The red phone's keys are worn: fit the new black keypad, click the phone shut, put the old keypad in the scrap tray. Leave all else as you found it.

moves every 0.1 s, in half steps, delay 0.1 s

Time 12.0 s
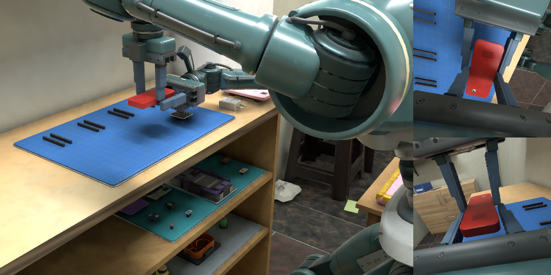C524 R467589492443500418418500557058e574589545 L470584495500600500582500443046e469519421

hold
hold
R500500500500500500460
R500500500500500500460
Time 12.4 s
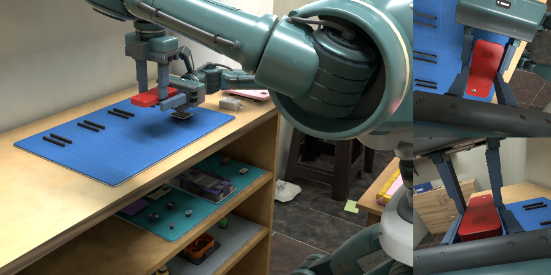C524 R467589492443500418418500557057e574589545 L470584496500600500582500443046e469519422

R500500500500500500460
R499500498500500500460
R499500498500500500490 L500500500
R500500500500500500490
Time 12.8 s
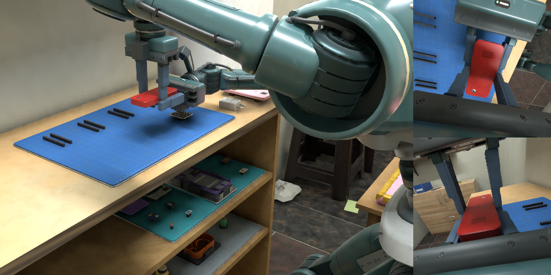C524 R467589492443500418418500557047e574589545 L470584496500600500582500443046e469519422

R500500500500500500490
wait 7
L503500501
hold
hold
L501494502
L501490502
L501484502e504486499
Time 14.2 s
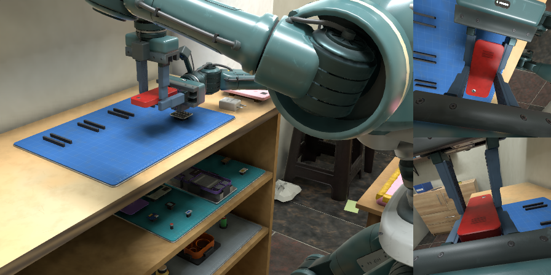C524 R467589492443499418418500557047e574589545 L470584496500600500582500443046e469519422

L501478502
L501470502
R500512500 L501464502
L499482498
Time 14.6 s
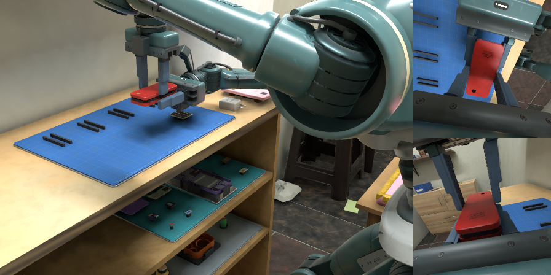C524 R467589492443500418418500557047e574589545 L470579496500600500582500443046e470515421

L500496500
L500500500
hold
L499500496
L491500477
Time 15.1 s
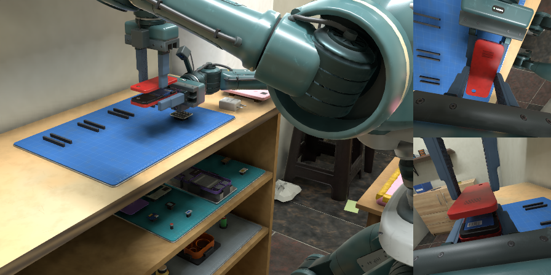C524 R467589492443500418418500557047e574589545 L470578496500600500582500443046e470515421

L483500451
L476500422
L471502404e486496408
L466506397e490500400
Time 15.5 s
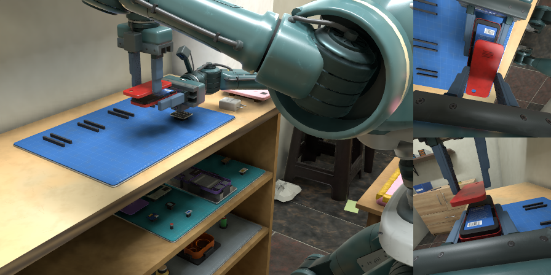C524 R467589492443500418418500557047e574589545 L466578483500600500582500443046e466515405

L468516400499500498500e493510405
L473544414e494522424
L481572433
L490592461
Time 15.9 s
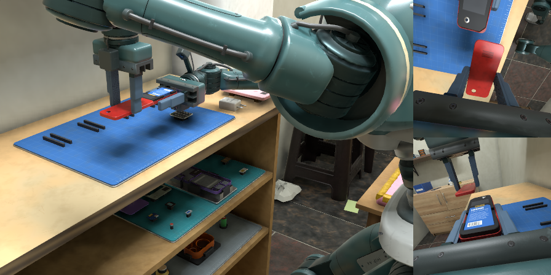C524 R467589492443500418418500557047e574589545 L459585463500600500582500443046e464519388

L496598483
L499590496
L502570499e493524512
L502544499
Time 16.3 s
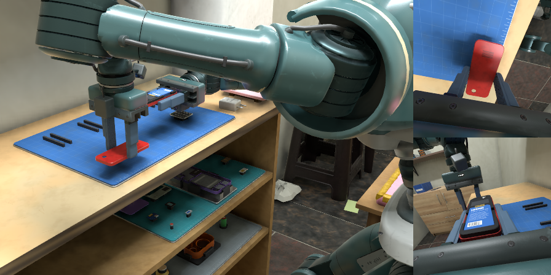C524 R467589492443500418418500557047e574589545 L458605459500600500582499443046e462528389

L500522500
L500510500
hold
hold
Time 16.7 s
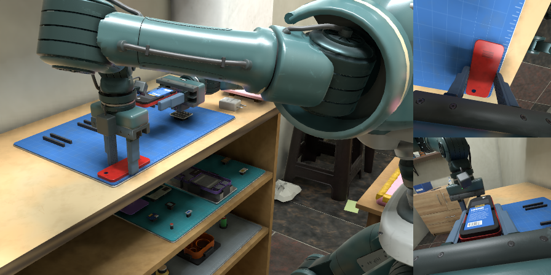C524 R467589492443500418418500557047e574589545 L458610459500600500582500443046e462529389

L500500500500500500512
hold
hold
hold
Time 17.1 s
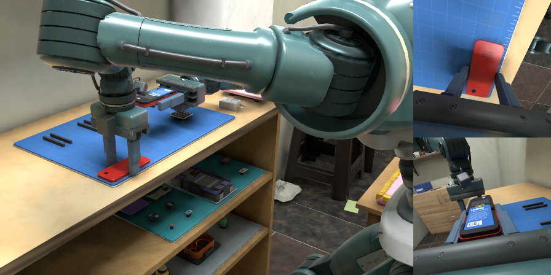C524 R467589492443500418418500557047e574589545 L458610459500600500582500443058e462529389

L498496501
L498476501
L501450502500500500495
L501422502
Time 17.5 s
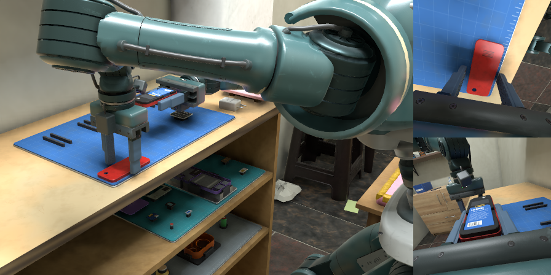C524 R467589492443500418418500557047e574589545 L458606459500600500582500443058e462527388

L501406504e512456492
L503402515
L509408530
L516424555
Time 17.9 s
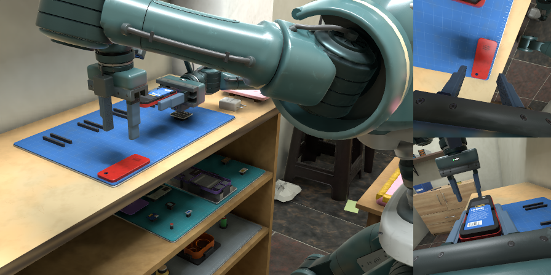C524 R467589492443500418418500557047e574589545 L459586462500600500582500443053e465518389

L523446576
L528472590
L529492596e511488594
L528502595
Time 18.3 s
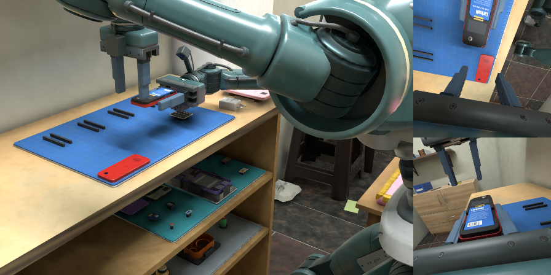C524 R467589492443500418418500557047e574589545 L464576479501600500582499443053e467514407

L525506582
L518516558
L512520535
L504512517
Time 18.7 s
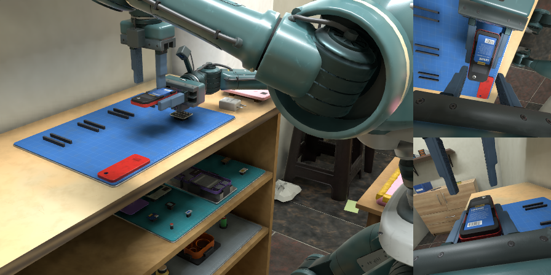C524 R467589492443500418418500557047e574589545 L470578494501600499582499443053e469516421

L501504504
hold
hold
L499514498
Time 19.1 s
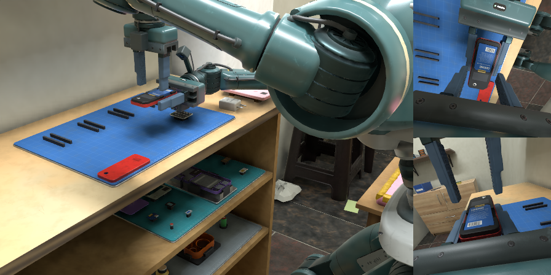C524 R467589492443500418418500557047e574589545 L470579496501600500582499443053e469516421

L499526498501500502500
L499524498
L499514498
L500508500
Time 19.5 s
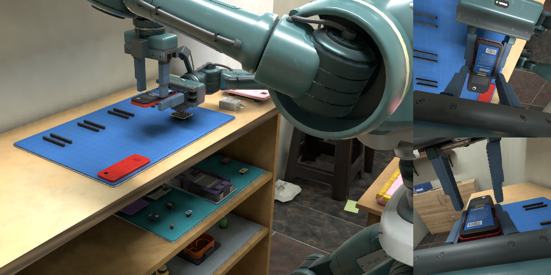C524 R467589492443500418418500557047e574589545 L470583495500600500582500443053e469518421

L500504500500500500460
L501502502500500500460
L501502502500500500460
L501500502500500500490
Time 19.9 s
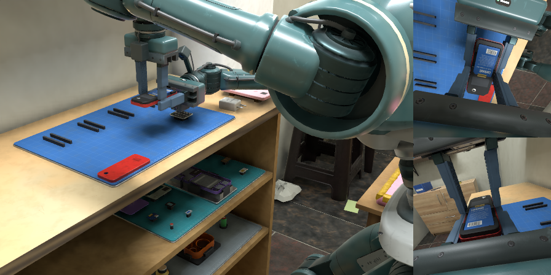C524 R467589492443500418418500557047e574589545 L470584495500600500582500443043e469519421

L501500502500500500490
L501500502500500500490
hold
hold
L500500500
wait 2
L500494500
L500488500
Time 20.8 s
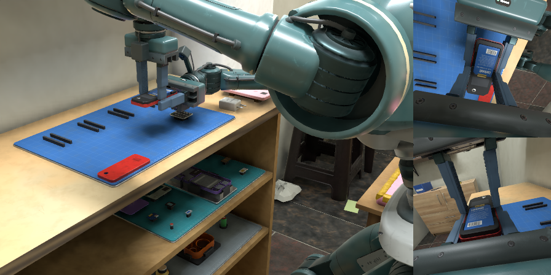C524 R467589492443500418418500557047e574589545 L470584495500600500582500443042e469518421

L501482502
L501478502e506484501
L501474502
L501470502
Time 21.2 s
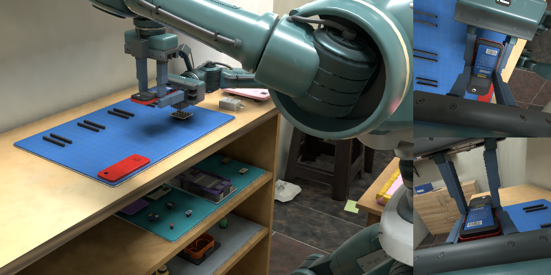C524 R467589492443500418418500557047e574589545 L470581496499600500582501443042e470516421

L499476498
L497476499
L500484500
hold
